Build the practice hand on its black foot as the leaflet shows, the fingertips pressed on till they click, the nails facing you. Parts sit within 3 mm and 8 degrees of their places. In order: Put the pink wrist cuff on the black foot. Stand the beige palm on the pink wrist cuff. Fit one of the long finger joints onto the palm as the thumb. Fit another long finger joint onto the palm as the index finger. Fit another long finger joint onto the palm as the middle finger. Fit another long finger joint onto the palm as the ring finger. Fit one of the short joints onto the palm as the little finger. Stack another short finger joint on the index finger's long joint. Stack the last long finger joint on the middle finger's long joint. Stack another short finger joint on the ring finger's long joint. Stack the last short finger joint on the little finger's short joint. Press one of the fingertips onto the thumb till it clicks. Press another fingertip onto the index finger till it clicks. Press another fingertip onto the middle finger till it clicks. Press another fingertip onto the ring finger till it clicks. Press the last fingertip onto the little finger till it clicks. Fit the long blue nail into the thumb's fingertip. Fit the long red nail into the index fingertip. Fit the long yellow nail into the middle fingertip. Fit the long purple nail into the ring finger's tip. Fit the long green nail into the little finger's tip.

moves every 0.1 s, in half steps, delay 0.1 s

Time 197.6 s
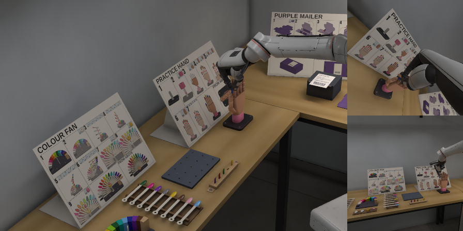C531 R545752717511594533427485566000t522558676i523577677m509564589r485561579l469560572e643681610

R502504498
hold
hold
hold
hold
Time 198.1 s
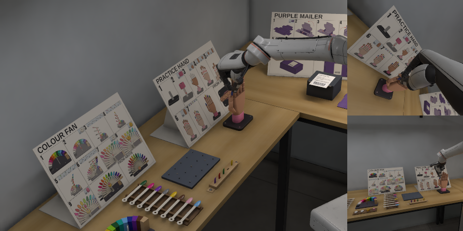C531 R545754717511593534427484566000t522558676i523577677m509564589r485561579l469560572e642681610

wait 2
R500500500498500500500
R499502504494500499500
R499504504494500499500
R500506502
R500506500
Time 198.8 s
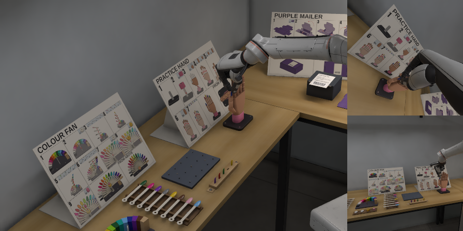C531 R544756718511594531427487567000t522558676i523577677m509564589r485561579l469560572e641681612

R502506500
R502506498
R504506499
R502504498
R502504500
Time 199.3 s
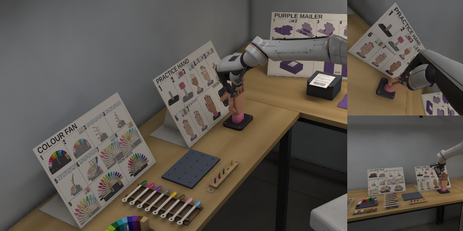C531 R544758718511594531427487567000t522558676i523577677m509564589r485561579l469560572e640681612

R502504500
hold
R502500498
hold
hold
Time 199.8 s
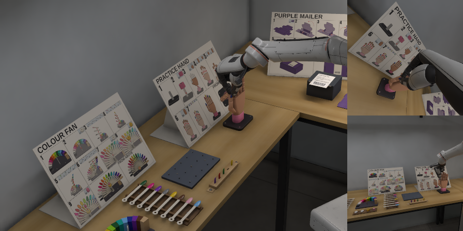C531 R544759718511594531427487567000t522558676i523577677m509564589r485561579l469560572e640681612

R502498500
hold
hold
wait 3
Rt501504499i501496499
R504496499t500501500i500499500
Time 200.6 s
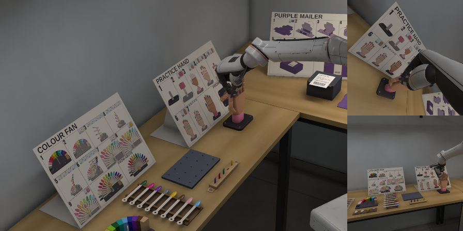C531 R544758718511594531427487567000t522558676i523577677m509564589r485561579l469560572e640681612

Rt500499500i500501500
Rt500498500i500502500
Rt500498500
R500496498t500497500i499503500
R498484488t500492500i499506500m500498506r500497504l501498505
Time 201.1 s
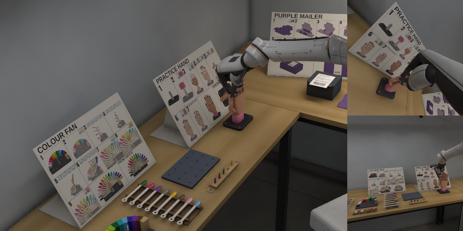C531 R544758718511594531427487567000t522555676i524580678m509564589r485561579l469560572e640681612

R496474473m500499506r501496505l500498504
R490478444498500502500t500494500i499504500m500498511r500497510l501497508
R485492415m500500507r500499507l500499505
R481502398498500502500m499501506r500499505l500500504
R480510394495500503500m499500503r500500503l500500502
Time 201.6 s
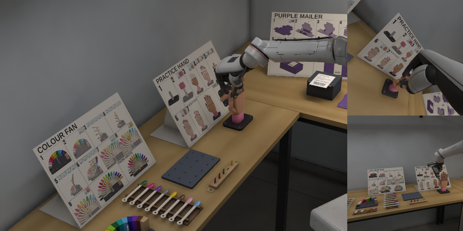C531 R541755706510595530427487567005t521547676i522586678m509562599r486557589l469557580e644680607

R480518394m500500503r500500503l501500502
R481522396496500501500m500500503r500500503l501500502
R480526394493500503500m500500503l501500502
R480528394493498503500l500499502
R481532398493498503500r500500501
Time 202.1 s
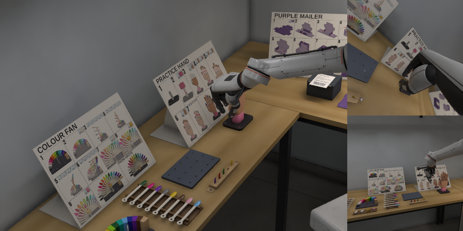C531 R535760677507596528427486567006t521547676i522586678m509562604r486557593l469557583e651680601

R481536400493500503500m500500501l501499501
R480540402493500503500
R480546402
R482554406494500501500
R483562412493500503500
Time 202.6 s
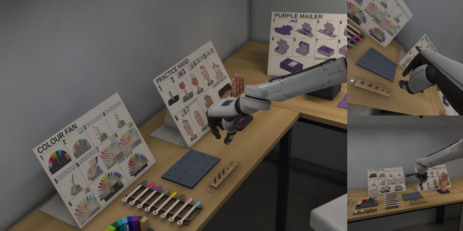C531 R529771647504597525428486567005t521547676i522586678m509562605r486557594l470556584e650680600

R488568433
R493572452496498501500
R497558477
R501540494
R502518500
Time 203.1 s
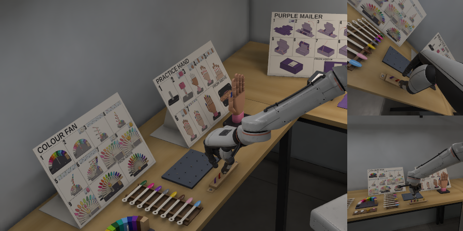C531 R526787633503597523428486568005t521547676i522586678m509562605r486557594l470556584e643680600

R502506500
hold
hold
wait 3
R502504502t500504500i500496500
R502510502
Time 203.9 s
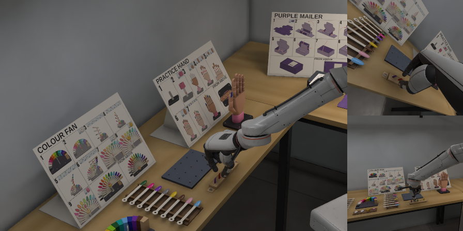C531 R526790633502597522427487567005t521547676i522586678m509562605r486557594l470556584e642680600

R502510502498502502500t500504500
R502506500t500504500i501496500
R502502500500500500500t500504500
Rt500504500i501496500
Rt500504500i500496500
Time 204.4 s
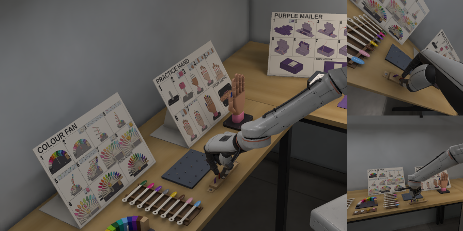C531 R526792633502598522428487568000t522554676i523579678m509562605r486557594l470556584e641681600

Rt500504500i500496500
Rt500502500
Rt500503499i500497499m500500499r500500499
Rt500506497i501494497m500500496r500501496l500501497
Rt501509496i502491496m500499495r500500496l501500496
